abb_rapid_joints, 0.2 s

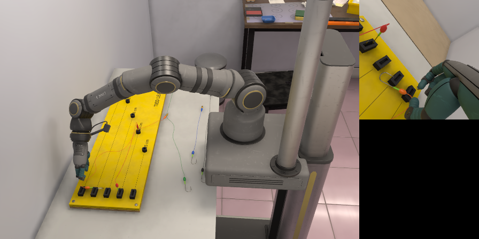R joints -20 62 -24 66 -113 -67 59, 569 163 75, 7 1 -100, -4 100 1, 9, tips 14 24 91, 15 55 92, 5 36 62. Torso joints 589. Base. Camera 147 923 935, 10 -77 -63, -99 -10 -4
MoveAbsJ [-20.1,62.1,-24.2,65.6,-112.7,-66.6,59.4], vmax, fine, tool0;
g_MoveTo 9.4;
Set_thumb [14.1,23.7,90.9];
Set_index [14.7,55.1,91.9];
Set_middle [5.2,36.4,62.4];
Set_torso [589.0];
Set_base [0.0,0.0,0.0];

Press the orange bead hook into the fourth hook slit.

MoveAbsJ [-19.1,70.3,-23.0,53.4,-116.0,-72.5,55.7], vmax, fine, tool0;
Set_thumb [14.1,24.2,90.1];
Set_middle [5.3,36.6,62.1];
Set_base [0.2,-0.1,0.0];
